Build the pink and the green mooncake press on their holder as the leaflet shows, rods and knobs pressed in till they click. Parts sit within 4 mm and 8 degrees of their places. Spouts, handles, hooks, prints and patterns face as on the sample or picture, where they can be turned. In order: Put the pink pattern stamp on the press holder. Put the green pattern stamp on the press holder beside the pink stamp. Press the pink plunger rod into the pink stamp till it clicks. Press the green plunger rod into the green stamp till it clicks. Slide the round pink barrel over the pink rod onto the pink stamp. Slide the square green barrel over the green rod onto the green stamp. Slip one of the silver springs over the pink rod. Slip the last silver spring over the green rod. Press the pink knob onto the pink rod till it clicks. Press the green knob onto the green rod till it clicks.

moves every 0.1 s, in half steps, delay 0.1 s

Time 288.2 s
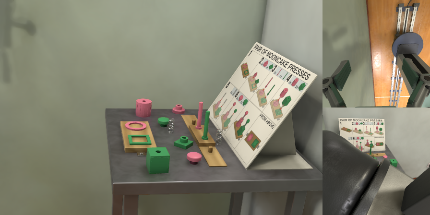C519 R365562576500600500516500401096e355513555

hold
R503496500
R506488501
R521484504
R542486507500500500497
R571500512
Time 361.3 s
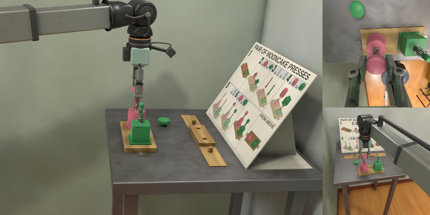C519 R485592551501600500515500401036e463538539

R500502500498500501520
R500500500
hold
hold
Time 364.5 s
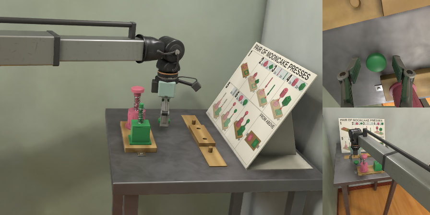C519 R507620566500600500498500400063e485562554

R500500500500500500460
R500500500500500500460
R500500500500500500460
R500500500500500500460
R500500500500500500460
R500502500500500500490
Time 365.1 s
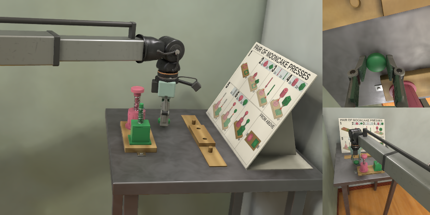C519 R507620566500600500498500400037e485562554

R500498500500500500490
R499490498500500500490
R497476497
R496454488
R491432479500498500500
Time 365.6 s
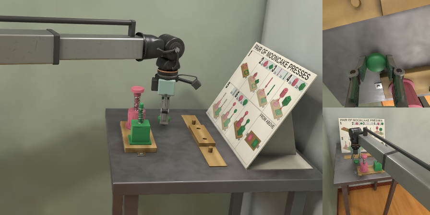C519 R507617566500600500498500400037e485560554

R485414463500494500500
R477404449500492500500
R472400437500492500500
R470398432500492500500
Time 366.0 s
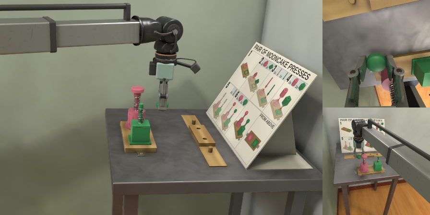C519 R504602559500600500501500400037e482548549

R470404429500492500500
R468412426500490500500
R465436415500490500500
R461460408498488501500
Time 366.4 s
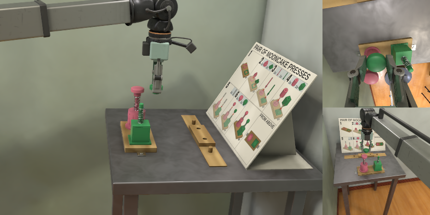C519 R498585546500600500507500400037e476533537

R461490408498488501500
R465512415498490501500
R471520436500492500500
R482516456
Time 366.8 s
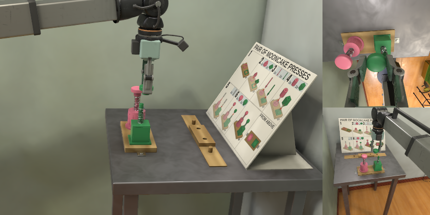C519 R491583530500600500514500401037e469529523

R491510479
hold
hold
hold
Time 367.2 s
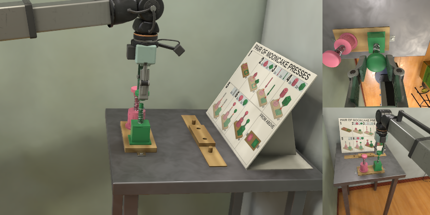C519 R489585526500600500515500401037e466531517

R500506500
R500514500
R500522500
R500524500
R499522498
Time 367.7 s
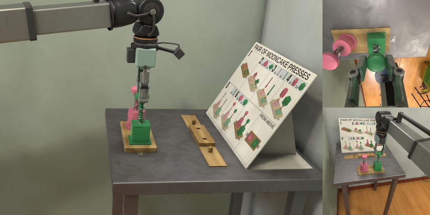C519 R489588526500600500515500401037e466533517

R500516500
hold
hold
R500502500
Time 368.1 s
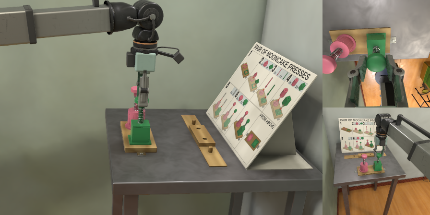C519 R489590526500600500515500401037e466536517

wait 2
R500512500
R500520500
R500530500
R500536500
R500536500
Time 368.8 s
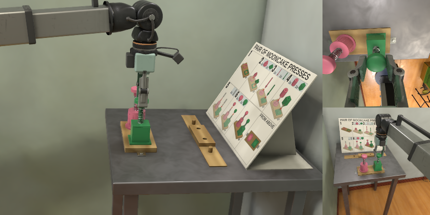C519 R489590526501600500515500401037e466536517

hold
hold
hold
hold
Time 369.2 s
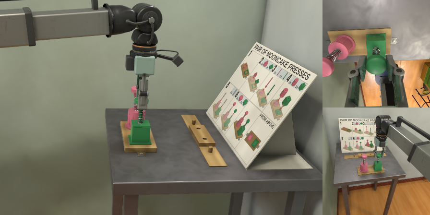C519 R489592526501600500515500401037e466538517

R503516500
R503512500
R501506502
R500500500500500500520
hold
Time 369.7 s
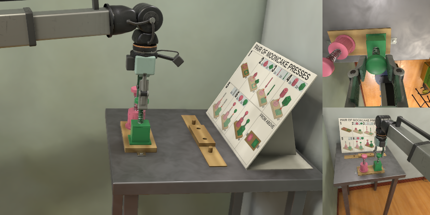C519 R489592526500600500515500401037e466538517

hold
hold
R500498500
R500490500
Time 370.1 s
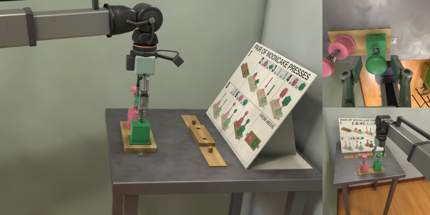C519 R489592526500600500515500401057e466538517

R500478500500500500510
R500454500
R500432500500500500521
R500414500
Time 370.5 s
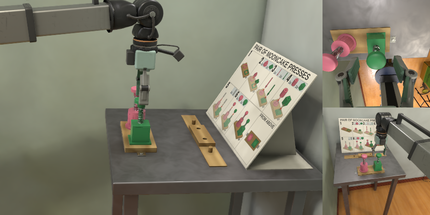C519 R489587526500600500515500401070e466534517

R500410500500500500518
R501424502
R500446500
R500472500
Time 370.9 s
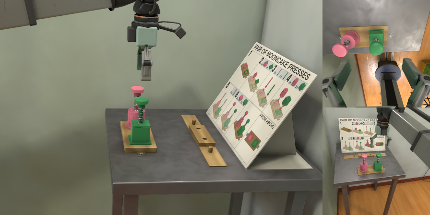C519 R489572526500600500515500401095e466521517

hold
hold
hold
hold
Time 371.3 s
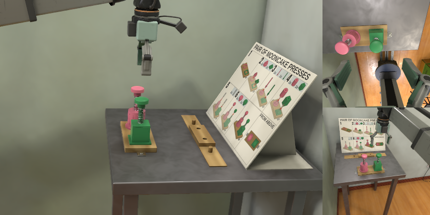C519 R489570526500600500515500401095e466518517

hold
hold
hold
hold
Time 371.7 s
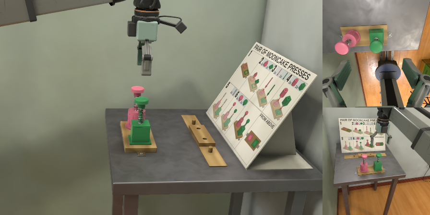C519 R489570526500600500515500401095e466518517

hold
hold
hold
hold
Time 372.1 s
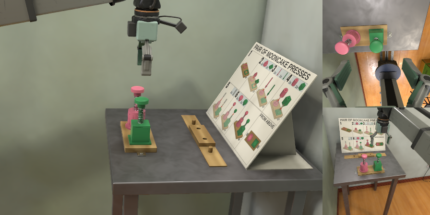C519 R489570526500600500515500401095e466518517

done
